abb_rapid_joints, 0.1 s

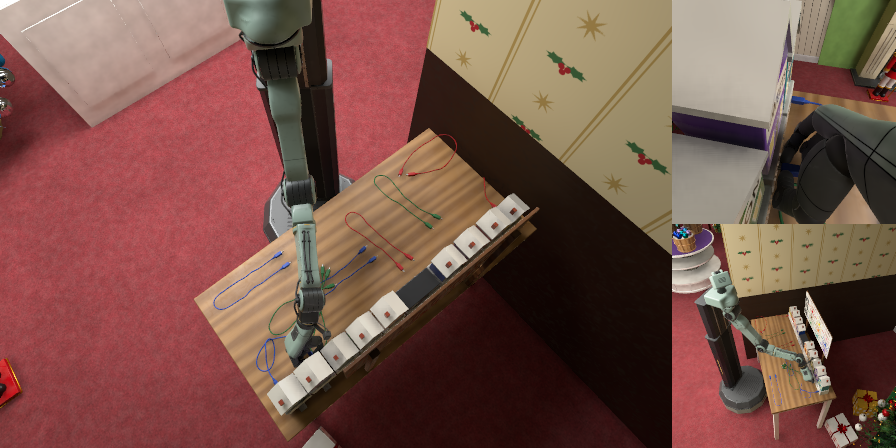R joints -6 29 60 -18 -59 83, 793 49 26, 30 38 -87, 48 -85 -20, 3, tips 19 40 128, 26 69 132, 8 54 76, -13 51 67. Torso joints 708. Base. Camera 920 181 1485, -38 -3 -92, 1 100 -4
MoveAbsJ [-6.0,29.1,60.0,-17.9,-58.6,83.1], vmax, fine, tool0;
g_MoveTo 2.5;
Set_thumb [19.0,40.2,127.9];
Set_index [25.8,69.3,131.7];
Set_middle [7.8,54.3,76.1];
Set_ring [-13.5,51.5,67.2];
Set_torso [708.3];
Set_base [0.0,0.0,0.0];

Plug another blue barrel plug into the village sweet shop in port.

MoveAbsJ [-5.5,27.7,62.3,-17.5,-59.4,82.3], vmax, fine, tool0;
g_MoveTo 6.9;
Set_thumb [20.1,36.2,127.9];
Set_index [25.8,72.8,131.2];
Set_middle [7.8,54.0,76.3];
Set_ring [-13.4,51.5,67.1];
